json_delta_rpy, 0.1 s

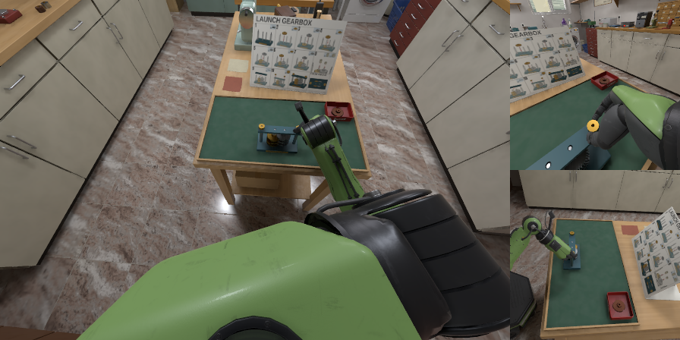R 481 -307 128, 52 24 -82, 27 -96 -10, 12, tips 14 28 124, 16 67 126, 6 43 67, -10 40 59. Base. Camera 110 -18 639, 43 -13 -89, -29 -96 0

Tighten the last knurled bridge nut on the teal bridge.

{"arm": {"rotation": {"roll": -0.5, "pitch": 0.7, "yaw": 0.5}, "grip": 0.16, "thumb": {"thumb_x": 0.4, "thumb_y": -1.4, "thumb_z": 0.0}, "middle": {"middle_x": 0.0, "middle_y": 0.0, "middle_z": 0.9}, "ring": {"ring_x": 0.0, "ring_y": 0.0, "ring_z": 1.4}}}
